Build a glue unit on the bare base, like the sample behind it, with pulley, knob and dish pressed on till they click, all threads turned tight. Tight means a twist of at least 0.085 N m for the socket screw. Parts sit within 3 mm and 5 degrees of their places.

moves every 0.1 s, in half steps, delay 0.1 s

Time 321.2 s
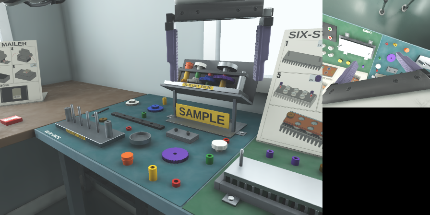C518 R519517339500600500402500518110e441470384

hold
B501502497
B504508490
B509516480
B514524470
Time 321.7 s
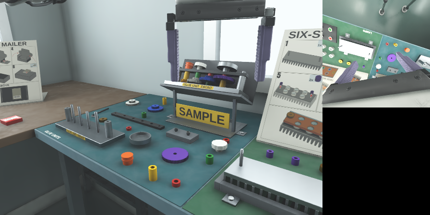C518 R520517338500600500402500520110e442470385

B518530461
B521535455
B524538450
B525540448
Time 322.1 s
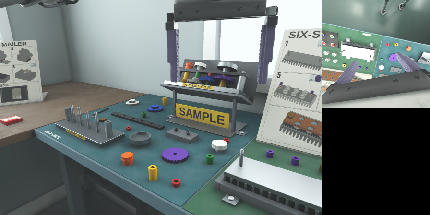C518 R519517336500600500405500532110e448470391

B525540448
B523538451
B521534455
B517529462
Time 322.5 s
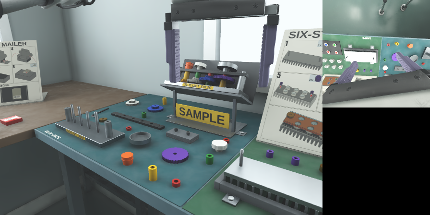C518 R518517333500600500411500545110e456470398

B514523470
B509516480
B504508490
hold
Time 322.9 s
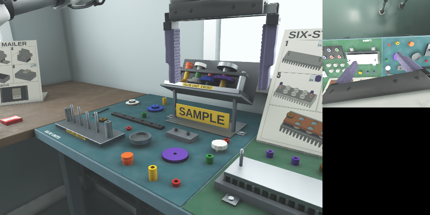C518 R517517331500600500414500551110e459470400

hold
hold
hold
hold
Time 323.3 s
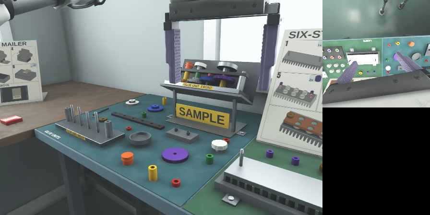C518 R517517331500600500414500550110e459470400

hold
R494514505500498500460
R488534514500496500460
R478562526500494500460
R469582534500492500500
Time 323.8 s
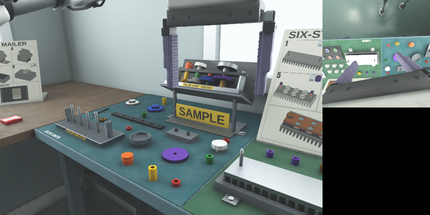C518 R516522333500600500413500549110e456473402

R463594540500492500460
R463598540500490500460
R463598540500490500460
R466594537500490500470
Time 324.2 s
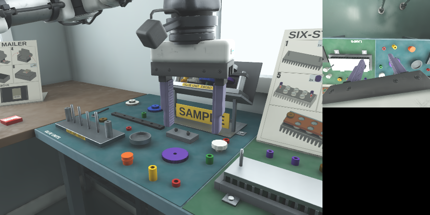C518 R509541341500600500410500543053e447482409

R475574529
R485550516
R495526507
R499512501
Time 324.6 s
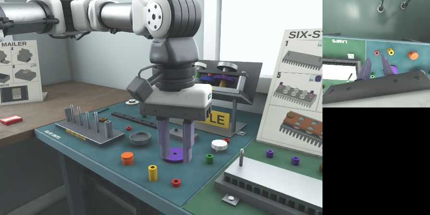C518 R504555346500600500408500540030e442488411

hold
R500500500500498500500
hold
hold
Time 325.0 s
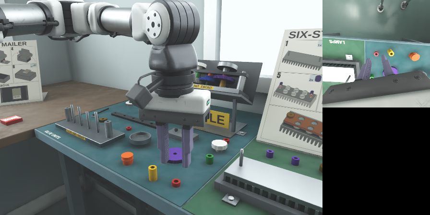C518 R504555346500600500408500539030e442488411

hold
R500510500
R500524500
R500540500
R500548500
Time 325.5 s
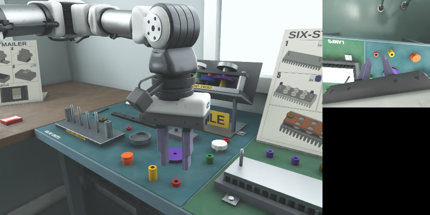C518 R504558346500600500408500539030e442490411

R499542499
R500528500
R500512500
hold
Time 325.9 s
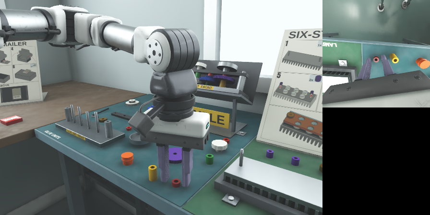C518 R504566346500600500408500539030e443493411

hold
hold
R500500500500500500470
hold
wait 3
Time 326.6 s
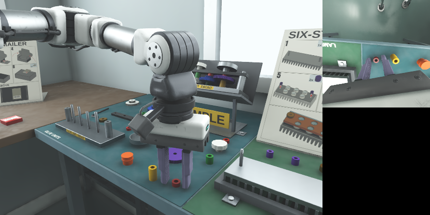C518 R504566346500600500408500539019e443493411

hold
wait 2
R500490500
R500472500
R488454514500498500500
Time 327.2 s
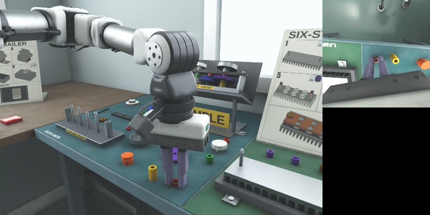C518 R504565346500600500408500539014e443492411

R466442537499492499500
R444442560499486499500e399474523
R431448575500482500500e382480519
R425456580501480501500
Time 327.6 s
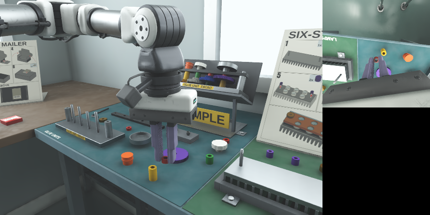C518 R496554354501600500406501533014e425487415

R423458582501480501500
R420462582500480500500
R419464583500480500500
R419468583499480501500
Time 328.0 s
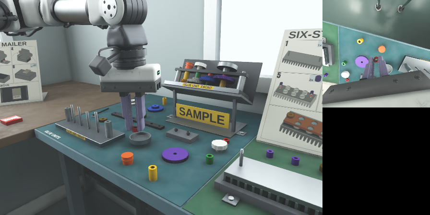C518 R480545371501600500402501519014e396483414

R420474585500480503500
R419482586501478501500
R417488587501478501500
R416494586500478500500
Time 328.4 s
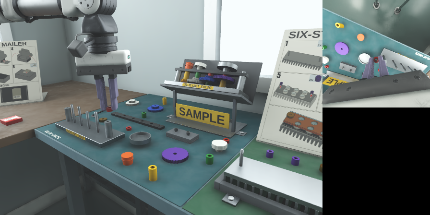C518 R464540388501600500400501505014e372482405

R416500586500480500500
R416506586501480501500e421522447
R416510586501478501500e434518449
R419514586501478501500
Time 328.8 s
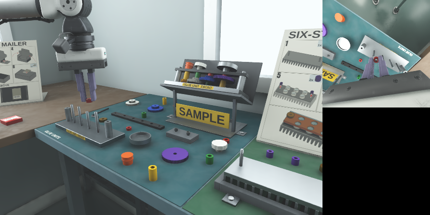C518 R447541405501600500400501490014e355486394

R420514582501476501500
R434514570500480500500
R453516549
R473516527
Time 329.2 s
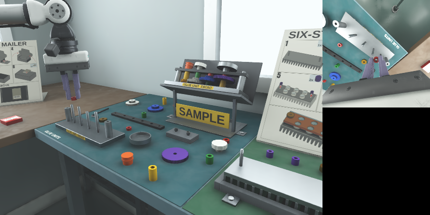C518 R432543421501600500403501476014e347488386

R490510512501500501500
R500504503
R501502499
hold
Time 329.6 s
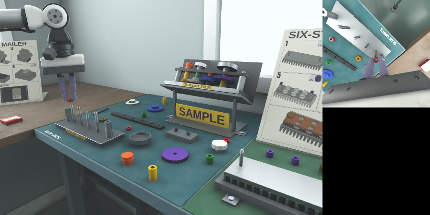C518 R430545423500600500403500475014e347489386

hold
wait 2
R501504501
R501508501
R501510501
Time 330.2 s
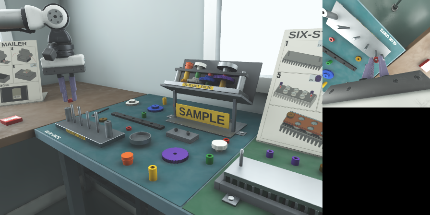C518 R430546423500600500403500475014e347489386

R501508501
R501508501
R500510500
R500512500
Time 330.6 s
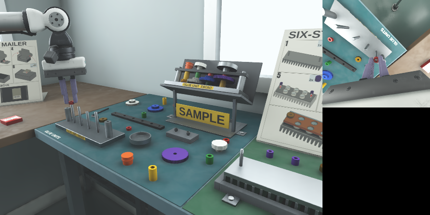C518 R430548423500600500403500475014e347490386

R500512500
hold
hold
hold
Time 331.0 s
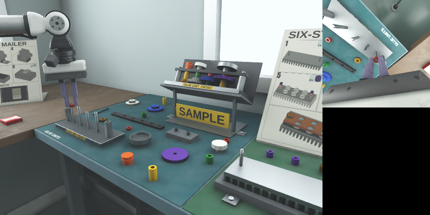C518 R430549423500600500403500475014e347491387

R500516500
R500534500
R500552500
R500560500
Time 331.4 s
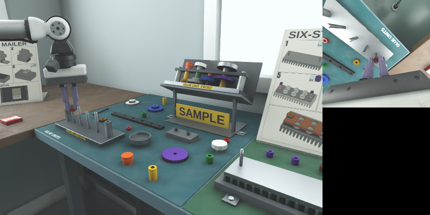C518 R430555423500600500403500475014e347493387

R500550500
R500534500500500500510
R500516500500500500509
hold
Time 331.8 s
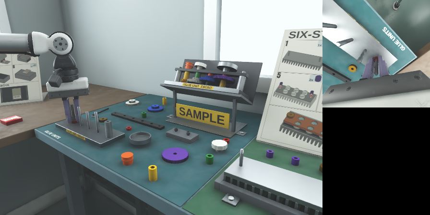C518 R430562423500600500403500475018e347497387

hold
R500498500
R500482500
R500460500e500486500
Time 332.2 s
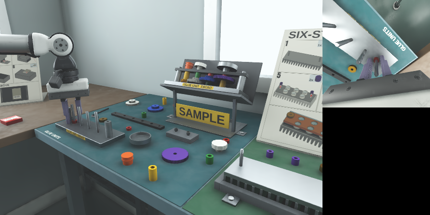C518 R430562423500600500403500475023e347497387

R500430500
R504410499500500500507
R527414494
R556438487
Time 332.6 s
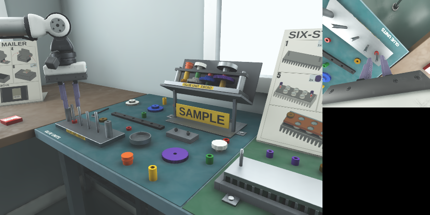C518 R432546423500600500403500475027e348489388

R584480482
R601514477
R610534475
R611538473
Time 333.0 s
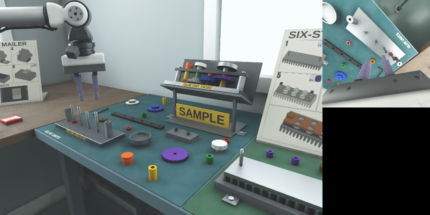C518 R451546418500600500403500475030e362488400

R610538475
R602536474500500500500
R576532482
R547528489e546520523
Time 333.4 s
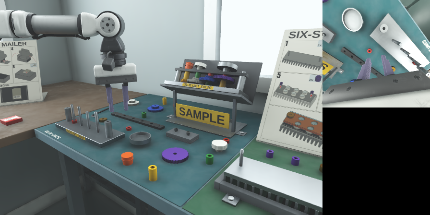C518 R471554414499600500403499475030e381490410

R521518497e521514508
Re504510502
R500502500
hold
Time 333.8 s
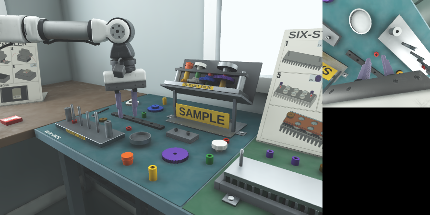C518 R474556413500600500403500475030e383493411

hold
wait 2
R499512501
R499524501
R499538501
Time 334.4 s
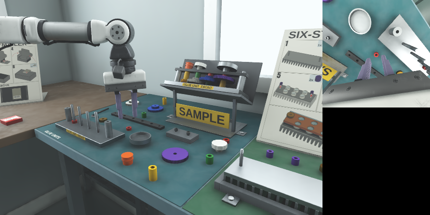C518 R474558413500600500403500475030e383494411

R500546500
R500540500
R500526500
R500512500
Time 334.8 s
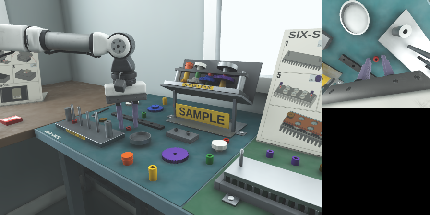C518 R474566413500600500403500475030e383497411

hold
hold
hold
R500500500500500500470
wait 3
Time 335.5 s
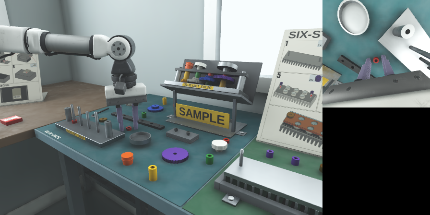C518 R474566413500600500403500475026e384498411

hold
hold
R500492500
R500478500
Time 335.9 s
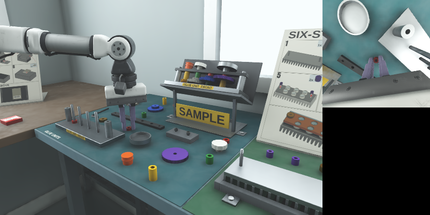C518 R474566413500600500403500475015e383498411

R496454501
R486430502
R463426504
R433440507
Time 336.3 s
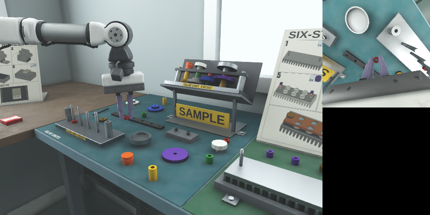C518 R470554414500600500403500475015e380491409

R409458511
R398470510e406490448
R398476510e406496442
R399478509e417498440
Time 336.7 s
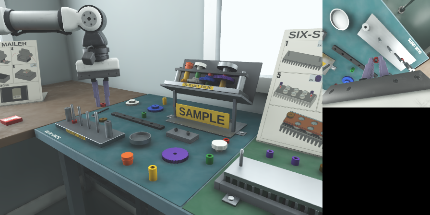C518 R451547416500600500403500475015e362488399

R415486508e433494445
R440496506e455496460
R469504504e480504481
R489506502e490504493
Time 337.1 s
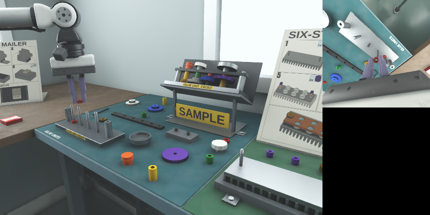C518 R438545417500600500403500475015e351488390

R497506500
hold
hold
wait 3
R500504500
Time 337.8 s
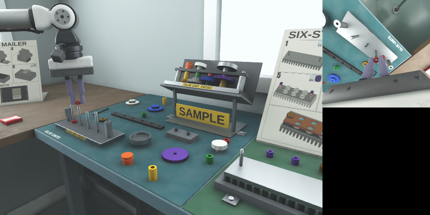C518 R438546417500600500403500475015e351488390

R503510500
R503512500
R501512499
R500512500
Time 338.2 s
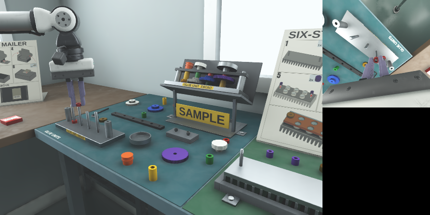C518 R438548417500600500403500475015e351489391

R500512500
hold
hold
R500500500
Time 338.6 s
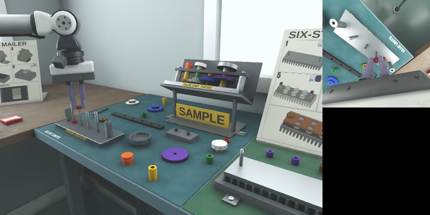C518 R438550417500600500403500475015e351490391

hold
R500502500
R500516500
R500532500
R500550500
R500560500
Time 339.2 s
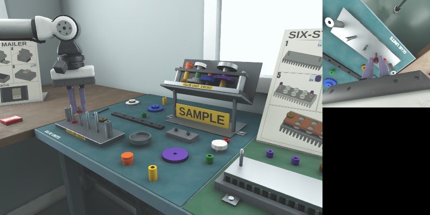C518 R438555417500600500403500475015e351493391

R500552500
R500534500501500501510
R500516500500500500508
R501506499500500500500
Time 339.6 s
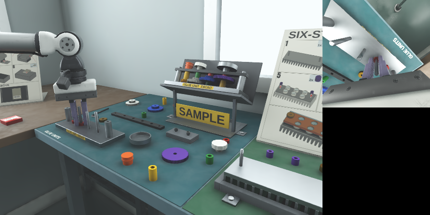C518 R438563417499600500403499475015e352496391

hold
R500498500
R500484500
R500464500
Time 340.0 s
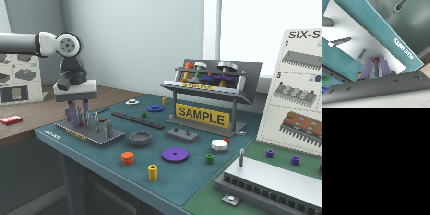C518 R438562417500600500403500475023e352496391

R499434501
R501412499500500500507e497464497
R516408491e508462506
R536420477
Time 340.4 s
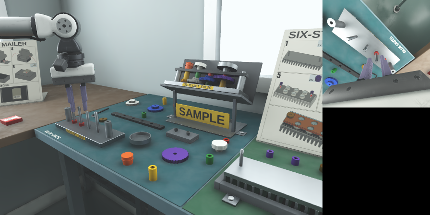C518 R439547416500600500403500475023e352489391

R565456462500500500500
R586490448
R597512440
R599514439
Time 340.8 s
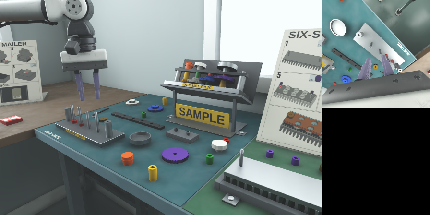C518 R454542407500600500403500475030e364484400

R597516440
R596516442
R597516440
R596516439
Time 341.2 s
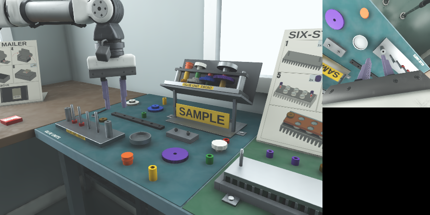C518 R474545394499600500403499475030e385484411

R596516439
R597516440
R597516440499500499500
R597516440
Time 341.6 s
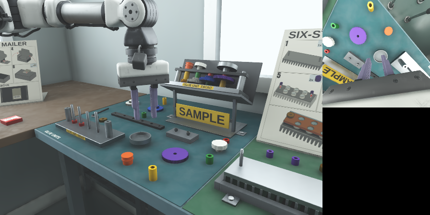C518 R494548382499600500403500475030e410484415

R594516440
R594516440
R593516441
R587516444e601516477
